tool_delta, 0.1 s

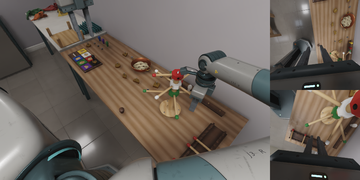R 248 565 397, 0 100 0, 57 0 82, 18. L -241 305 628, 0 100 0, 76 0 65, 44. Base. Camera 803, -4 74 67, 100 5 0

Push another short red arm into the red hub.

R442482565500500515500 L500500500 B500500500
